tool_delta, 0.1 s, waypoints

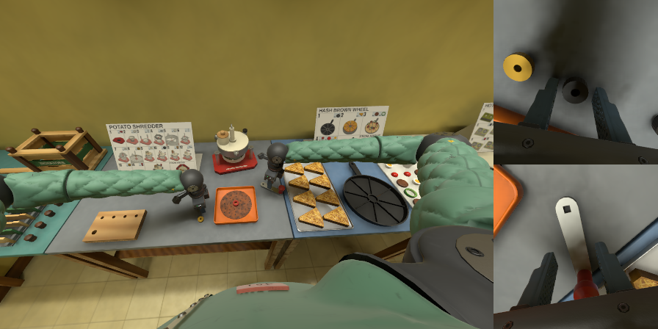R 127 679 489, 0 100 0, 52 0 86, 45. L -212 722 381, 0 100 0, -30 0 95, 40. Base. Head -14 47. Camera 738, 0 74 67, 100 0 0

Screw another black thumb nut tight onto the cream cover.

R500500500500500499500 L500500499500500502460 B500500500
